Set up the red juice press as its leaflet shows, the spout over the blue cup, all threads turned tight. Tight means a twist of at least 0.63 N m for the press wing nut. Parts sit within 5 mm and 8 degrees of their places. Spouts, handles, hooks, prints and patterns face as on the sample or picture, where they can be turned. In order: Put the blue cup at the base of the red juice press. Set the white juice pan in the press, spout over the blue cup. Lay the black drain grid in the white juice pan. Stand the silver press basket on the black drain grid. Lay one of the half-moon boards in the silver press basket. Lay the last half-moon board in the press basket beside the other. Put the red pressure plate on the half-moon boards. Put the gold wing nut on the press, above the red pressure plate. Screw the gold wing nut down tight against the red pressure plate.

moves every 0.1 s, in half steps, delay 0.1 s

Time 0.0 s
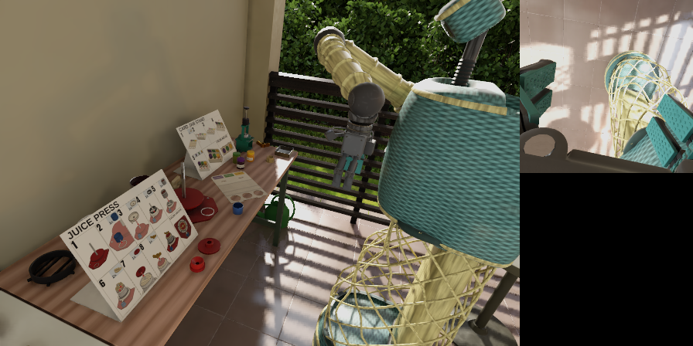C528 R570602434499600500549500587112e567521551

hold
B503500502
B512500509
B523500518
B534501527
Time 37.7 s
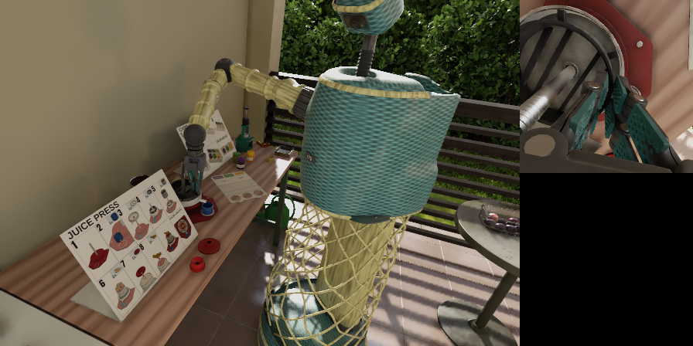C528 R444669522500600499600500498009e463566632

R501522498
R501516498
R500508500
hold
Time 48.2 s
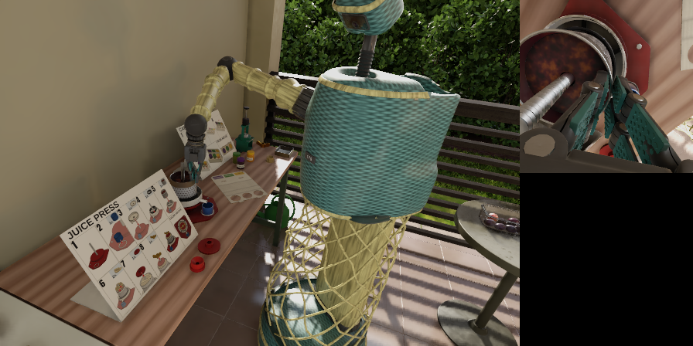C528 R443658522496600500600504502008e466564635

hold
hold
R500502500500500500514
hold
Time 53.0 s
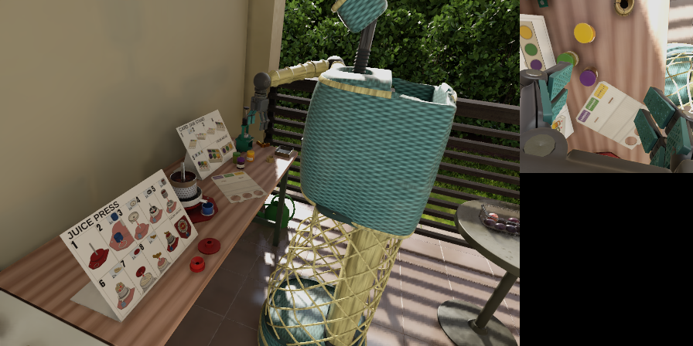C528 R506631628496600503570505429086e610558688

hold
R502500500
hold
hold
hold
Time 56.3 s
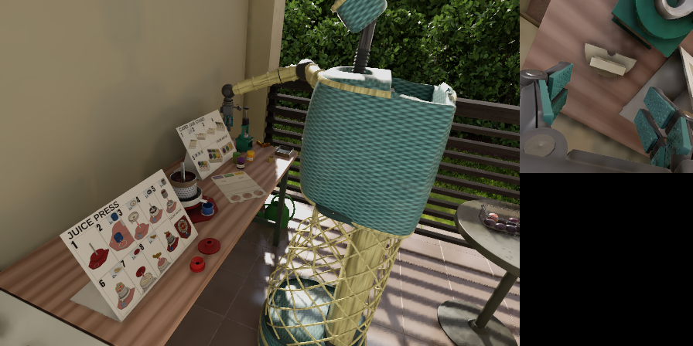C528 R461666707501600500493500400086e571565685

R499506496500500502500
hold
hold
hold
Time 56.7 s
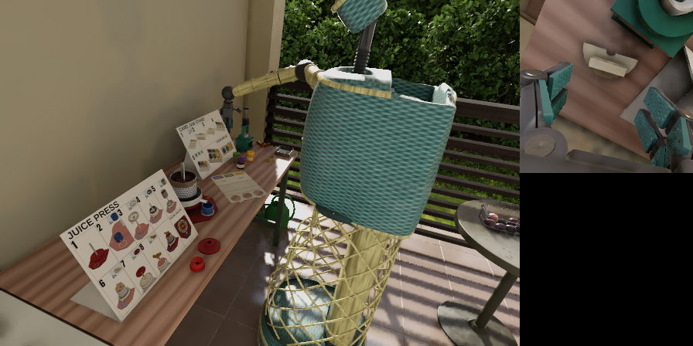C528 R461668707500600500492500400086e570566685

Re491482496
Re481460490
Re474450486
R501498498e473450484
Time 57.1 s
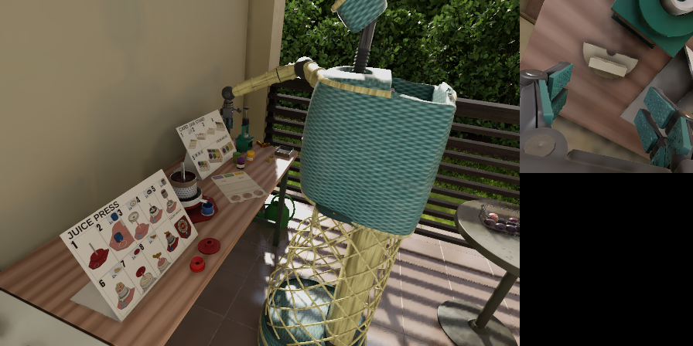C528 R461669707500600500492500400086e568562684

Re473450482
R500498500e468450479
R500498500e466452477
Re463454476
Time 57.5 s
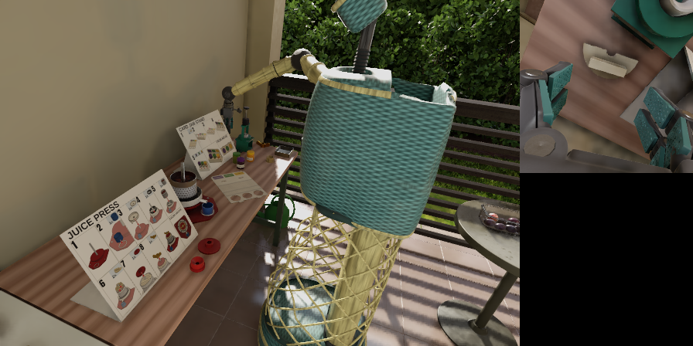C528 R461669707500600500493500400086e562551681

Re462454472
Re460458471
Re462460470
Re459462469
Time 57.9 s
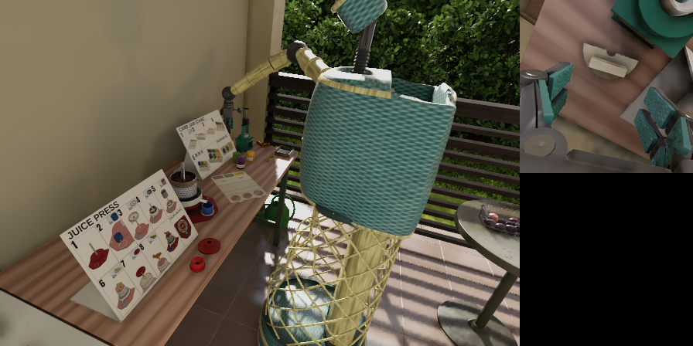C528 R461669707500600500493500400086e554542675

R500498500e464470472
hold
hold
hold
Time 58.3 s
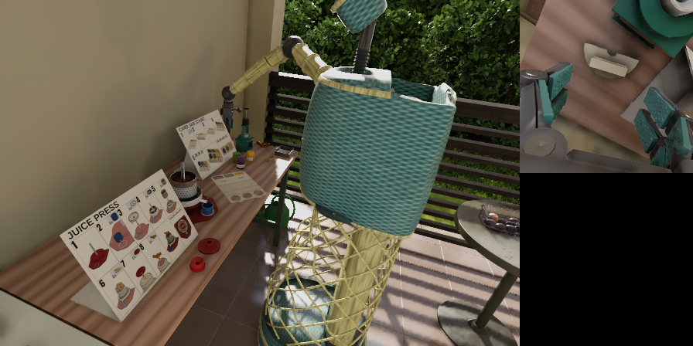C528 R461668707500600500493500400086e547536670

R502512500500502500500
R501528498
R503548497502502500500
R504562499502502500500
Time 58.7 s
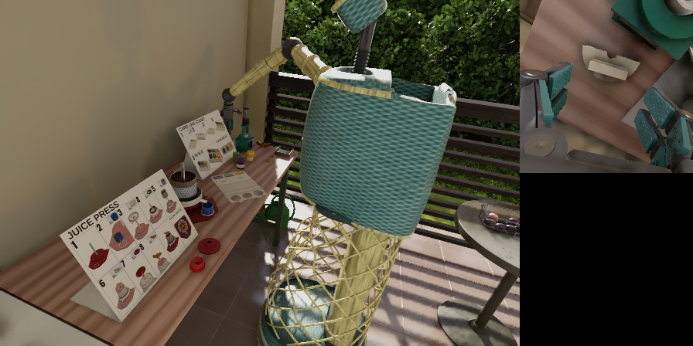C528 R461673707500600500492500400086e547538670

R504564501500502500500
R502554500e482534502
R502538500
R500524498
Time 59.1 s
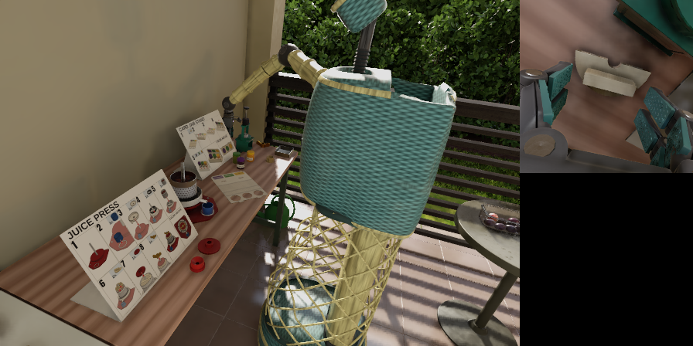C528 R462686707500600500491500400086e543546671

R500512498
R500502498
hold
hold
hold
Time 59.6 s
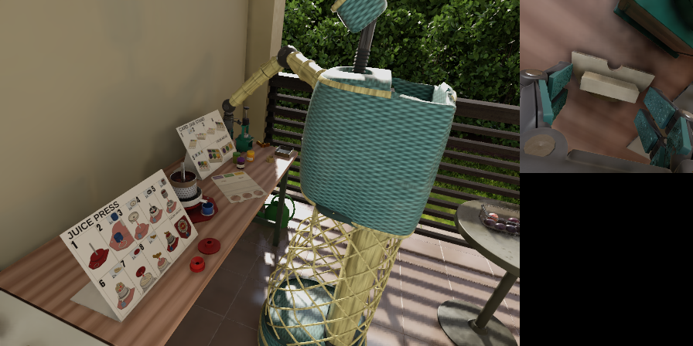C528 R462688707500600500491500400086e542548671

hold
R500498500
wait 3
R502498500500500500460
R502498500500500500460
R500498498500500500460
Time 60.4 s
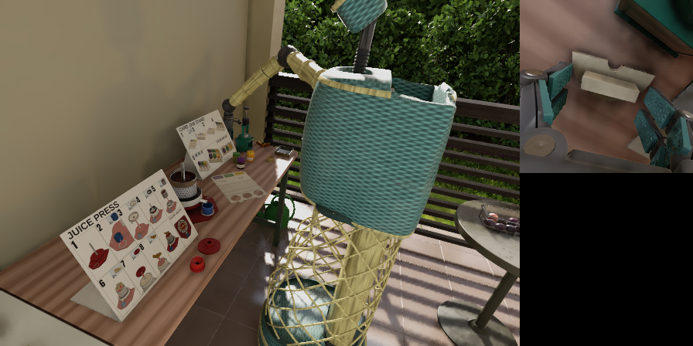C528 R462688707500600500491500400086e542548671

R500498498500500500460
R500500498500500500490
R500498500500500500490
R500490498500500500490
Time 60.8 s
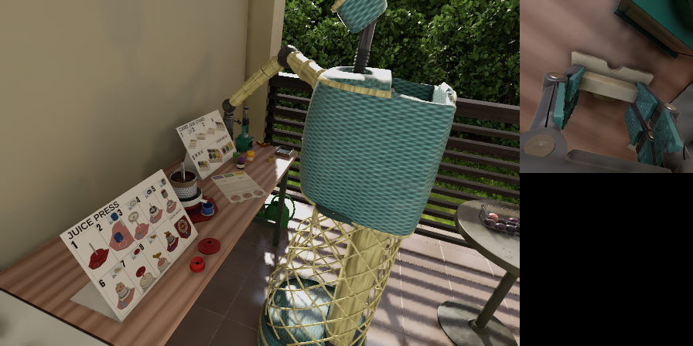C528 R462688707500600500491500400061e542548671

R500472498
R500446498
R501418498e521446493
R501398498
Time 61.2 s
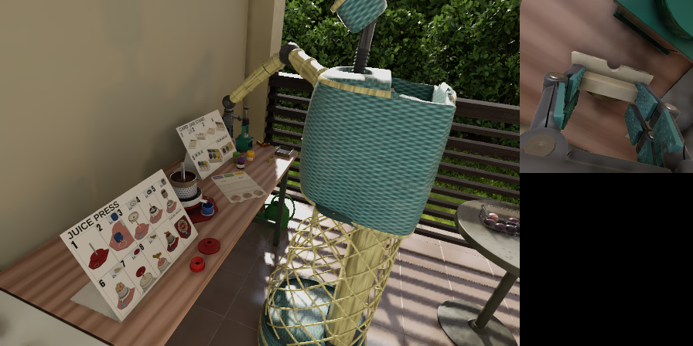C528 R462680707500600500491500400061e544544671

R500386498
R500386500
R500392500e528442487
R502406491500496498500
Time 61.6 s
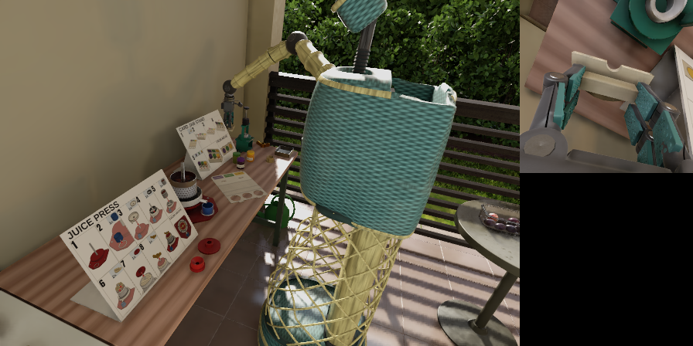C528 R462656707499600500491500400061e551530669

R505422478500490498500
R510436454500482500500
R517446424500474500500
R521452398500466498500e532442478
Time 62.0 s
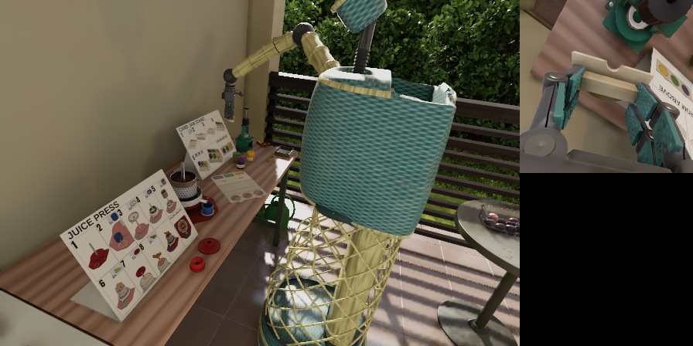C528 R463641701499600500501500400061e558520667

R519458382500462498500e527444475
R517468376500458498500e523454478
R515476377500454498500e520462481
R513480377498452499500e514468482
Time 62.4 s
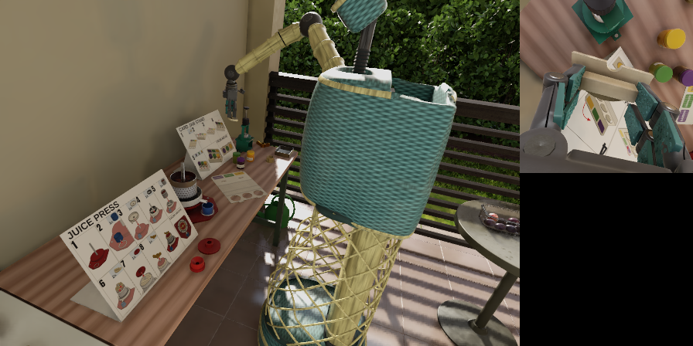C528 R467633676500600501530501405061e565508662

R511482376498450499500e510472483
R511484374498448500500e504478485
R508486372498446500500e496480484
R506486373498446499500
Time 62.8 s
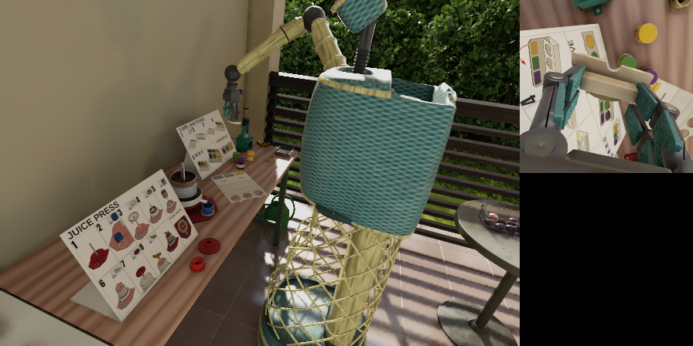C528 R470629649500600501563501422061e567501658

R502490374500444498500
R500492374498442500500
R498492373498442500500e468492477
R496494373498442499500e456492472
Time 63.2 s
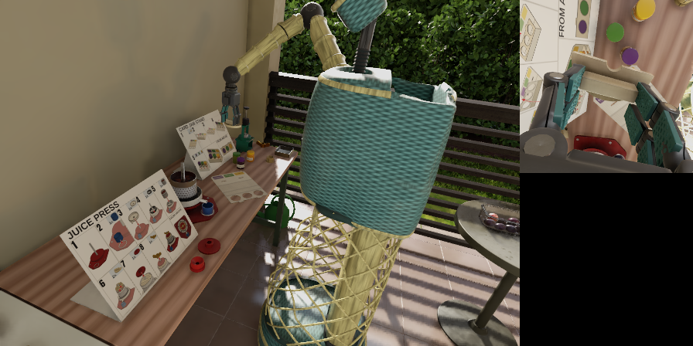C528 R470627623500600501589501455061e563498654

R494496372498442499500e450496471
R492498372498442500500e445500470
R490498375498442500500e441502467
R488500375498442500500e433504463
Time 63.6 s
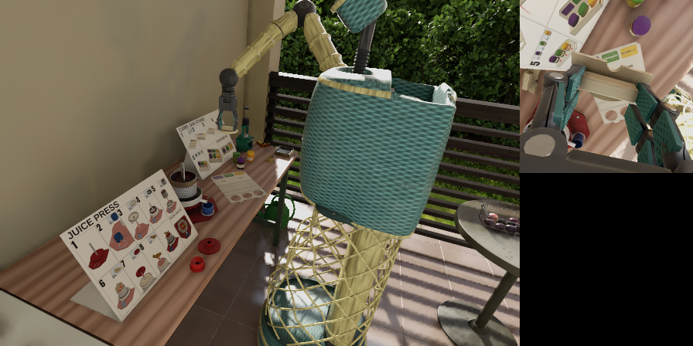C528 R469626596500600501600500497061e552496646

R484502374498442500500e428508458
R481504373498444499500e425512452
R478506374498446499500e422516449
R476510374498446500500e419520446
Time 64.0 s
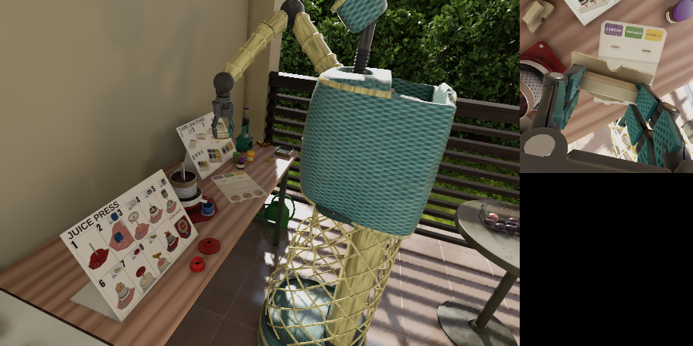C528 R466626569501600501592499538061e537496636

R472512377498448500500e417522440
R466516379498450500500e416528436
R462520379498454500500e417534432
R457528383496456501500e417542430
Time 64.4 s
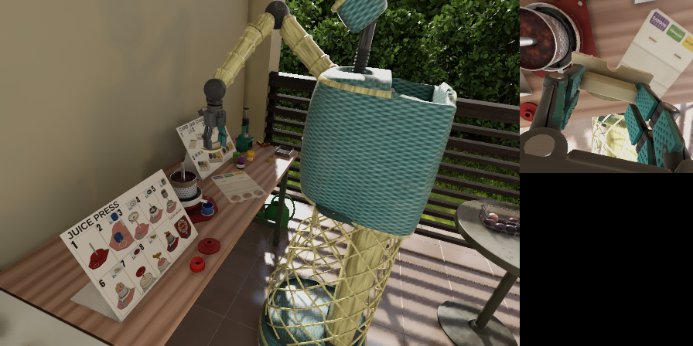C528 R459629543500600501571499570061e519500623

R450536389496458501500e417550428
R446548404498462500500e420558433
R443560427498466500500e429566443
R448558455499474502500e445562462
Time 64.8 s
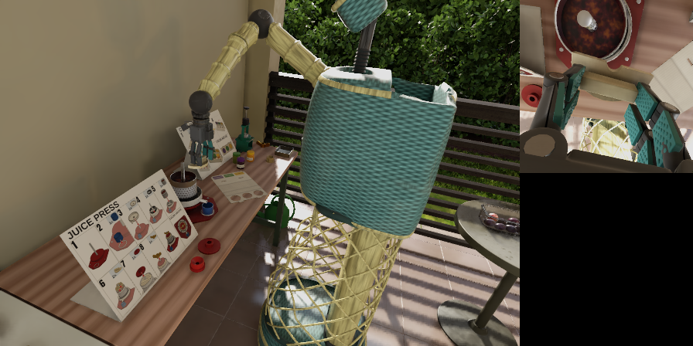C528 R449637521501600501547499588061e502511607

R462548480499484502500e467546481
R479530497499492502500
R492514500
hold
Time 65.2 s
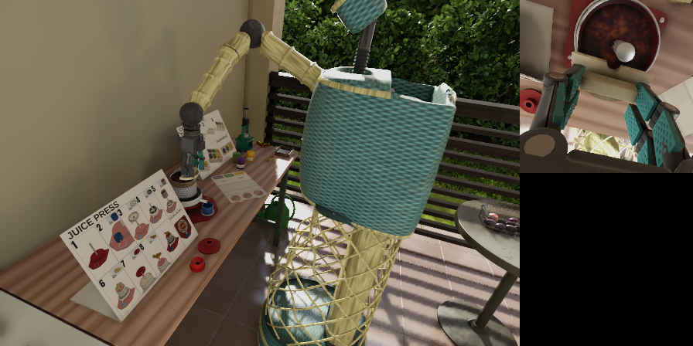C528 R442646517500600500537500593061e493521602

R500500500500500500500
hold
R495502503
R483506508
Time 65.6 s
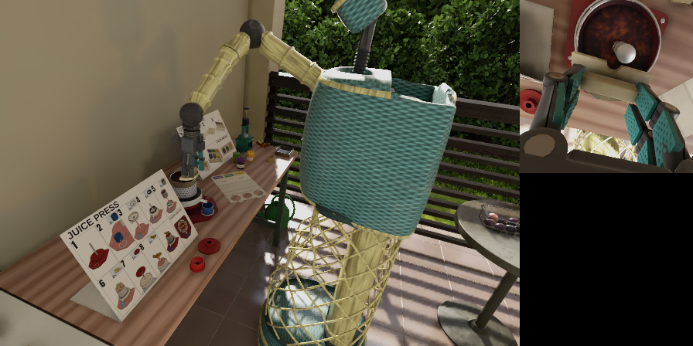C528 R442646517500600500537500593061e493521602

R480512509500498500500
R485518506
R494522501
R500524500
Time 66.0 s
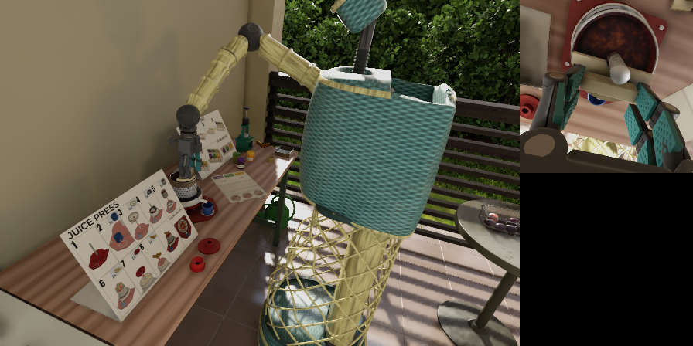C528 R439649519500600500536500593061e492524603

R502524500
R502522500
R500514500
R500506500
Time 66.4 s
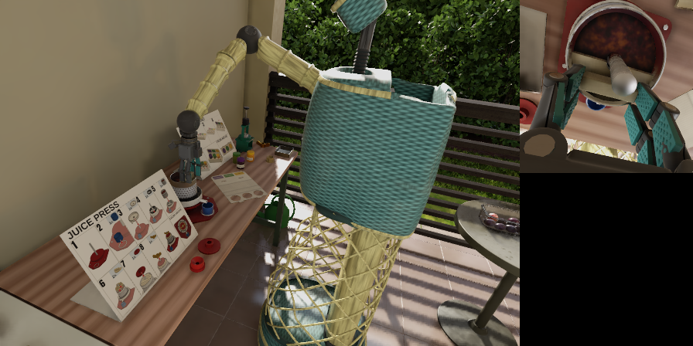C528 R439654519500600500536500593061e490527602

hold
hold
R500504500500500500519
hold
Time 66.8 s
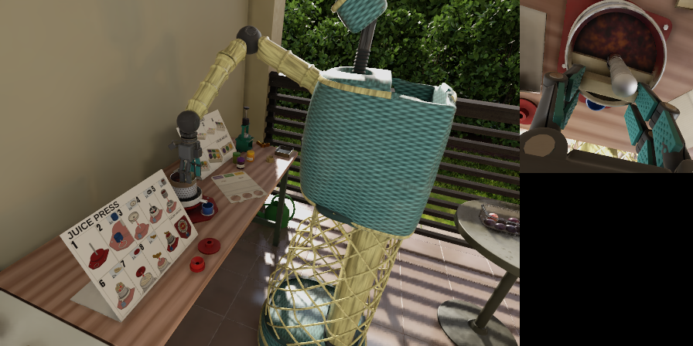C528 R439654519500600500536500593061e490527602

hold
hold
R500490500
R500476500e508482500
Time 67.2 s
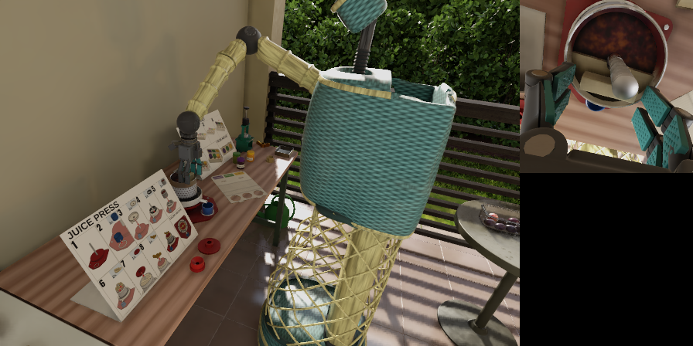C528 R439655519500600500536500593080e490527602

R492460502500500500506
R481446505500498500500
R458448514500494500500
R433460529500492500500
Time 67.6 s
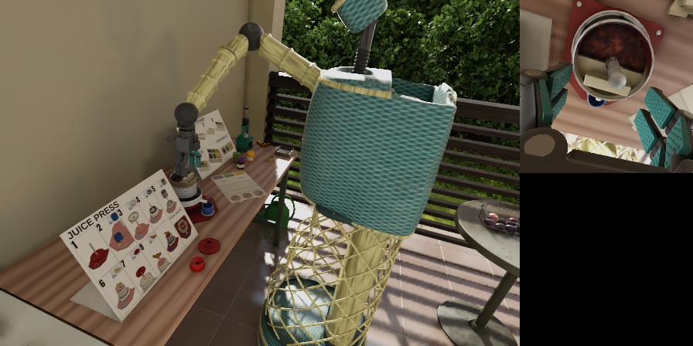C528 R436645520500600500535500594086e492524603

R419482547500492500500e496524519
R414500562500490500500e493534522
R419516575500490500500e493542529
R430528583500490500500e494548534
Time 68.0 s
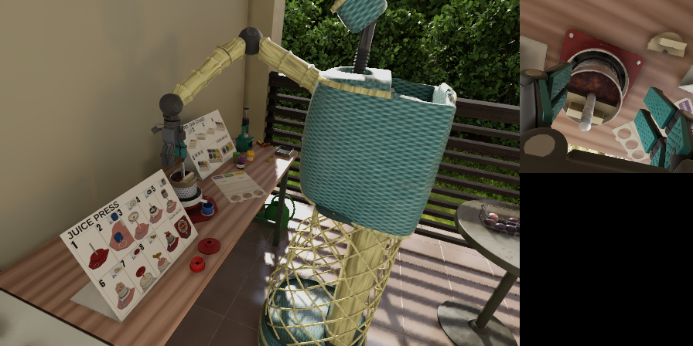C528 R418642531500600500528500596086e492528608

R444538590500488502500e499546537
R457548593500488502500e504546542
R471556593500488502500e505550544
R481564593500490502500e509546545
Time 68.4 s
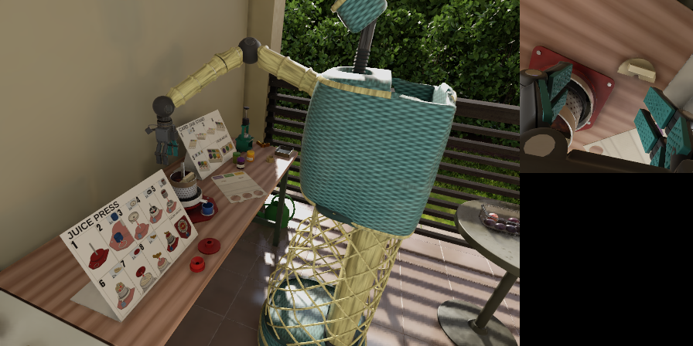C528 R407651551501600500520500598086e491539616

R491572580500492502500e507544537
R499574564500492500500
R504566540500494500500
R503550520
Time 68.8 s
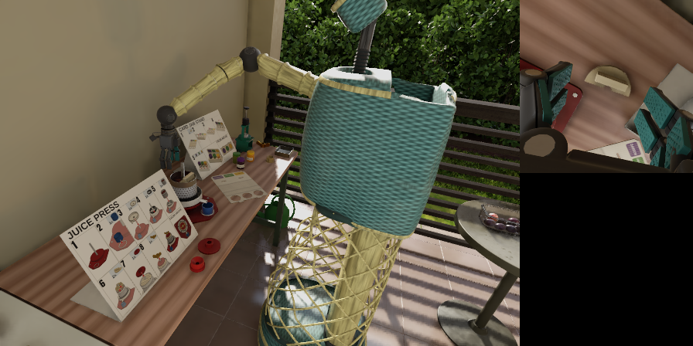C528 R405667567501600499514501599086e493550624

R501528506502498501500
R502512500
hold
hold
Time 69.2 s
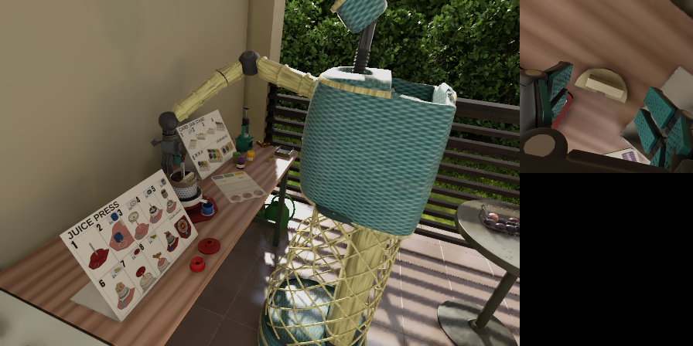C528 R406672569500600500512500599086e492554626

hold
hold
R500516500500504500500
R502536501500510500500
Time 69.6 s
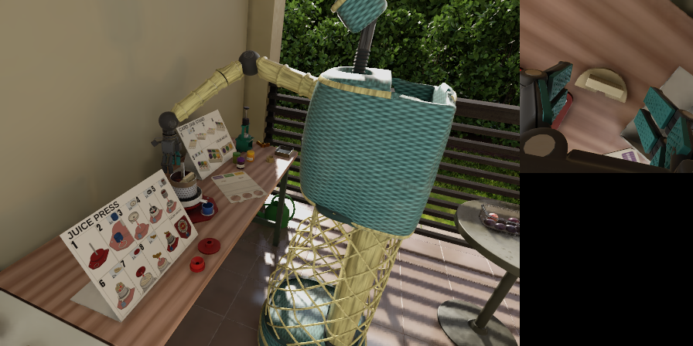C528 R406672569500600500513500599086e492554626

R503554503500512500500
R501562504498510500500
R502552501498508500500
R502534500e492516492
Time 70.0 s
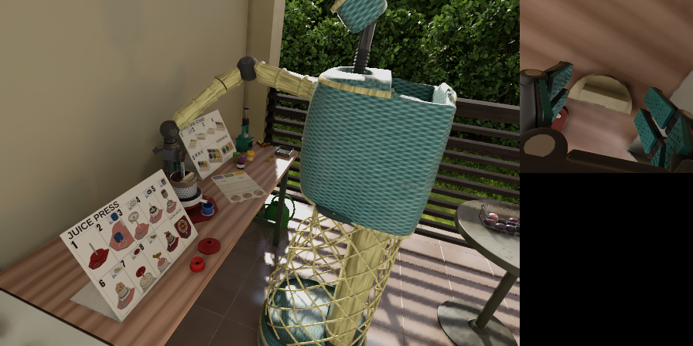C528 R406684569500600499520501598086e490560625

R500516500
hold
hold
hold
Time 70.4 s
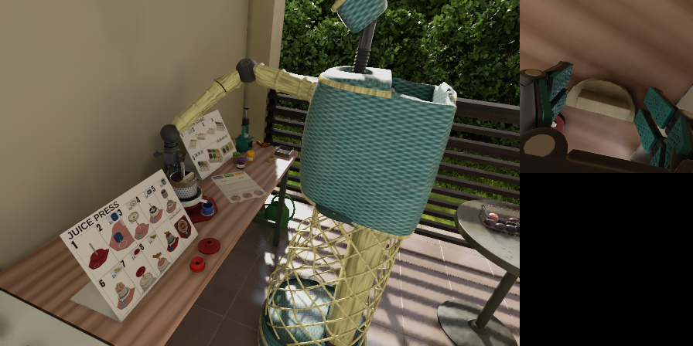C528 R406687569500600499521501598086e489563624

hold
R501500498500500500460
R501500498500500500460
R500500500500500500460
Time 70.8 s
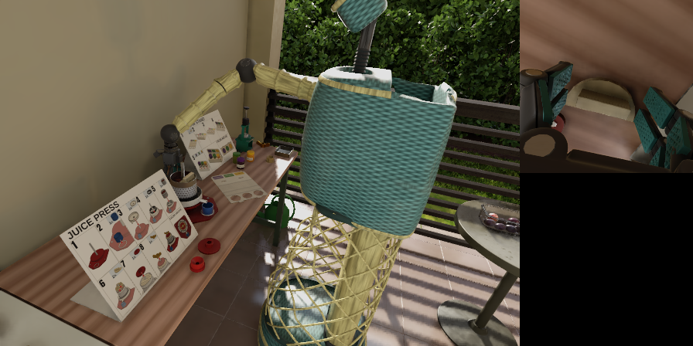C528 R406687569500600499522501598080e489563624

R500498500500500500460
R500500500500500500490
R500498500500500500490
R500496500500500500490
R500488500
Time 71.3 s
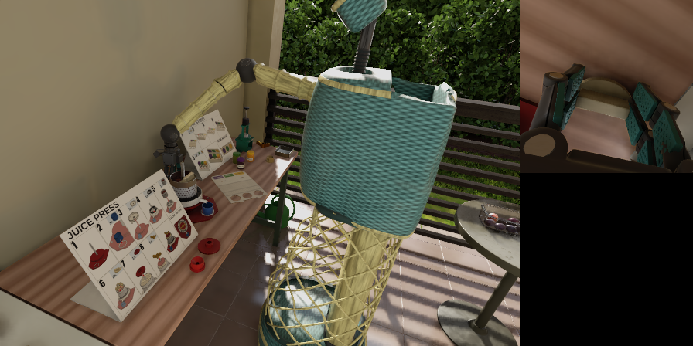C528 R406687569500600499522501598061e490563624

R500476498
R493462489
R489452478502502500500
R481436463502504500500
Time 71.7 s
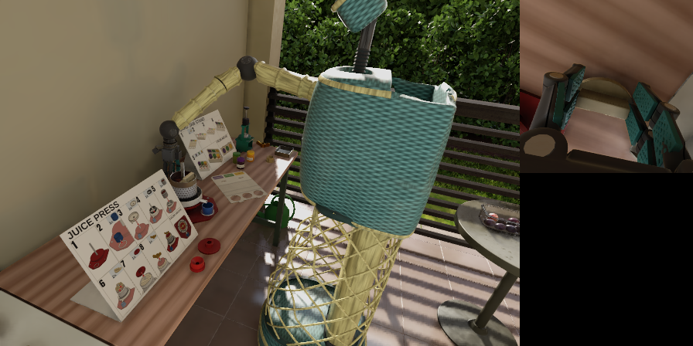C528 R405681568500600499522501598061e490560624

R475418448500506500500
R478406435500508500500e491452461
R485406430500508500500e491446455
R496408423500508500500e494444456
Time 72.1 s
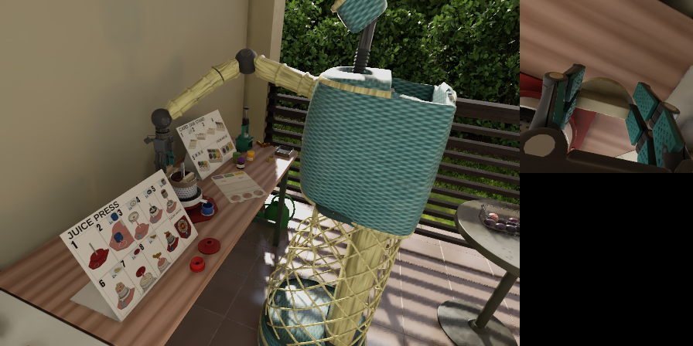C528 R401664556500600500527500596061e488551618

R507414418500508500500e496446458
R529428415500508498500e501446463
R548446416500508498500
R563470427500508500500
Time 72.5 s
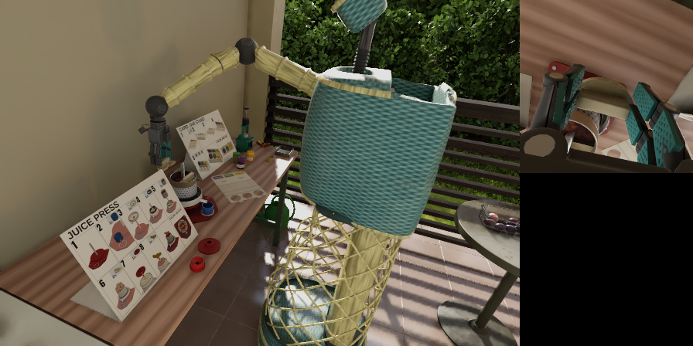C528 R404646539500600500532500595061e488539609

R568492442500506500500
R557508462
R538514478498502499500
R518512491
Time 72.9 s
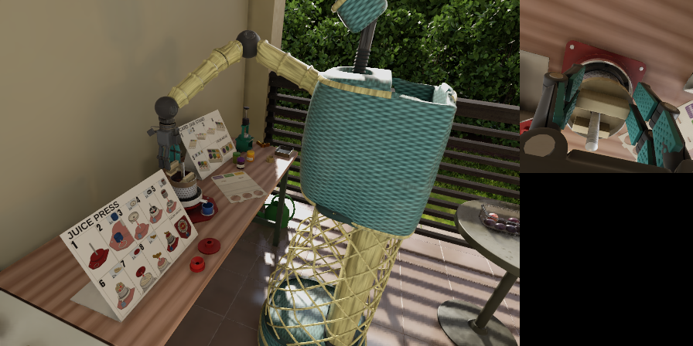C528 R417645527499600500536500593061e489532605

hold
hold
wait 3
R500500500
hold
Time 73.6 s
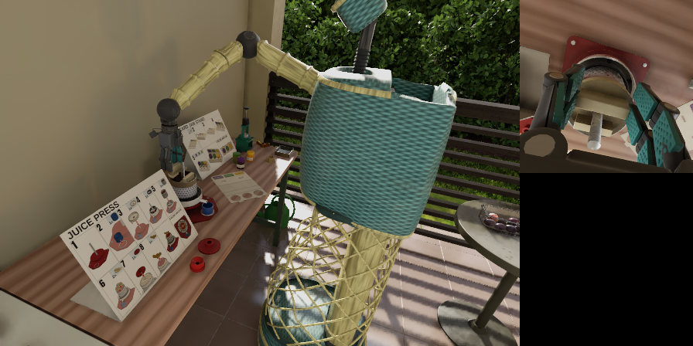C528 R418646527500600499536501593061e489532606

R500500500
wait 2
R512504497e502488493
R521508493e502488493
R519514493502502500500e499498496
R511518495e495508497
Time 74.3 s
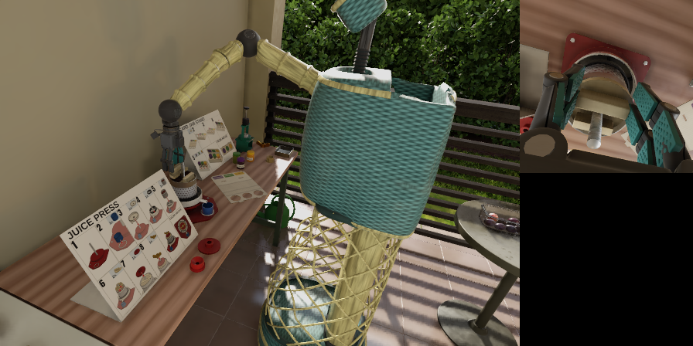C528 R420647526500600499536501593061e490531605

R504524499e493514498
R500526500e493514498
R500524500e493514498
R500518500e495508497
